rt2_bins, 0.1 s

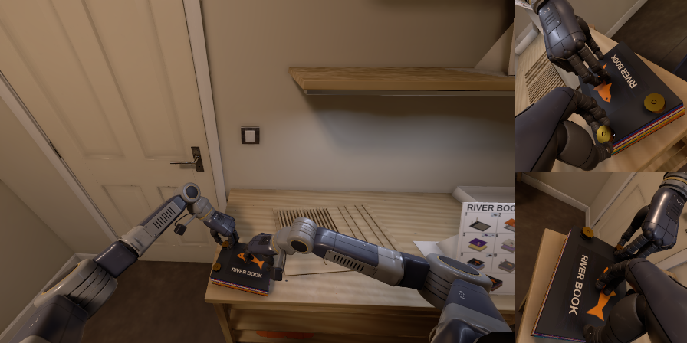R 442 -50 66, 0 0 -100, 55 83 0, 51, tips 15 14 124, 24 80 126, 7 80 125, -10 40 66, -22 39 59. L 527 65 68, 0 0 -100, 31 95 0, 18, tips 13 -30 124, 24 -64 125, 6 -63 125, -10 -43 56, -22 -42 51. Base. Camera 120 -10 666, 82 -9 -57, -11 -99 0

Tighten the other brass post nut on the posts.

0 128 128 128 128 128 128 120 128 129 128 128 128 128 128 128 128 128 128 128 128 128 128 128 128 128 128 128 166 206 128 130 128 128 126 128 128 126 128 128 128 128 128 128 128 128 128 128
